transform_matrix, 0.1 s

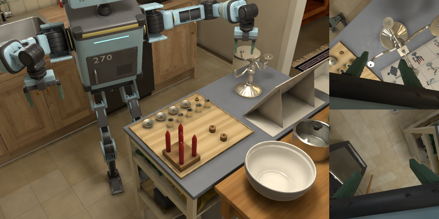R 378 -346 291, 0 0 -100, 0 100 0, 110. L 319 632 252, 0 1 -100, 57 82 1, 70. Base. Camera 1551 -259 1077, -73 26 -63, 37 93 -4
right matrix: -1.000 0.000 0.000 0.378 0.000 1.000 0.002 -0.346 0.000 0.002 -1.000 0.291; gripper: 0.110
left matrix: -0.820 0.573 0.004 0.319 0.573 0.820 0.014 0.632 0.005 0.014 -1.000 0.252; gripper: 0.070
base: 0.000 0.000 0.000

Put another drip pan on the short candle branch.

right matrix: -1.000 0.000 0.000 0.379 0.000 1.000 0.002 -0.346 0.000 0.002 -1.000 0.290
left matrix: -0.820 0.573 0.001 0.321 0.573 0.820 0.002 0.576 0.000 0.003 -1.000 0.245
